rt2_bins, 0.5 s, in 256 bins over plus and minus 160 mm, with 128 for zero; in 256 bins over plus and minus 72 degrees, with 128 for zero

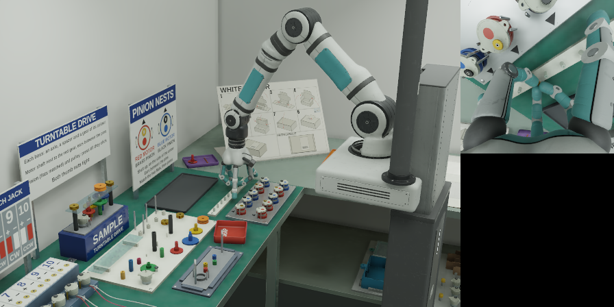R 547 -59 18, 0 0 -100, 100 8 0, 5, tips 0 -10 132, 102 -33 138, 7 9 133, -7 9 133, -105 -34 136. Camera -348 1736 885, 43 -83 -35, -89 -46 0

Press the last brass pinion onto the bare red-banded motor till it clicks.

0 127 128 133 128 128 128 255 128 128 128 128 128 128 128 128 128 128 128 128 128 128 128
